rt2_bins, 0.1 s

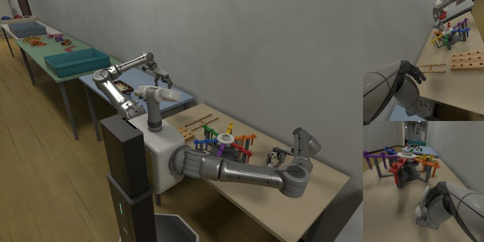R 587 -331 35, -40 13 -91, 31 95 0, 29, tips 15 29 135, 26 74 136, 7 75 136, -11 43 68. L 473 519 247, 0 0 -100, -64 77 0, 64, tips 12 -11 134, 25 -90 135, 7 -91 135, -11 -44 71. Base. Camera -451 -800 952, 54 66 -52, 77 -64 -1

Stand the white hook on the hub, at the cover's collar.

0 128 128 141 128 128 128 220 128 128 128 128 128 128 128 128 128 128 128 128 128 128 128 128 128 128 98 128 128 128 128 128 128 128 128 128 128 128 128 128 128 128
